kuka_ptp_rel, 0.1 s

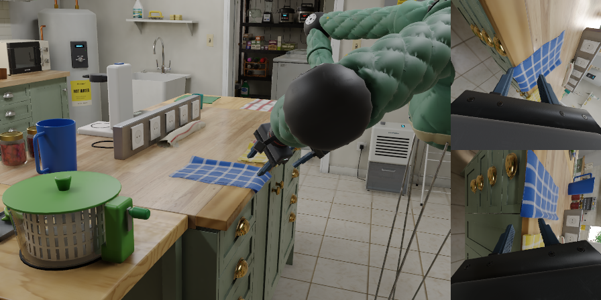R joints 91 38 -147 139 -20 -68 28, 511 -102 960, 71 42 -57, 50 27 82, 50. L joints 66 64 -100 139 23 -52 -29, 563 163 1012, 54 -38 -75, 63 -41 66, 50. Torso joints 857. Base. Camera 264 1320 1400, 31 -91 -28, -94 -33 2

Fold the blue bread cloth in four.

R: PTP_REL {A1 -2.88, A2 1.51, A3 1.72, A4 -0.89, A5 -3.32, A6 -0.23, A7 -0.78}
L: PTP_REL {A1 -3.45, A2 0.32, A3 0.53, A4 0.01, A5 -7.92, A6 1.51, A7 3.27}
SET_torso({t1 0.8})
